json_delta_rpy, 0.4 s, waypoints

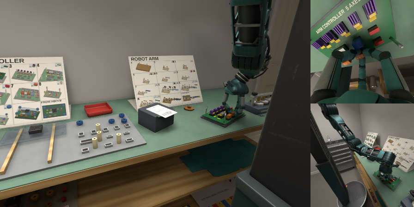R 324 -392 40, -9 -1 -100, -71 -70 7, 8, tips 0 -13 151, 8 5 150, -13 7 151. Base. Camera -170 290 365, 83 -43 -36, -45 -89 3

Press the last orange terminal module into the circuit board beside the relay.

{"arm": {"position": {"x": -0.9, "y": 1.7, "z": -0.6}, "rotation": {"roll": 0.2, "pitch": 0.1, "yaw": 0.0}, "grip": 0.08, "thumb": {"thumb_x": 0.0, "thumb_y": -1.2, "thumb_z": 0.1}, "index": {"index_x": 1.4, "index_y": 1.3, "index_z": 0.5}, "middle": {"middle_x": -1.7, "middle_y": 1.4, "middle_z": 0.7}}, "base": {"forward": 0.1, "left": 0.0, "turn_left": 0.0}}
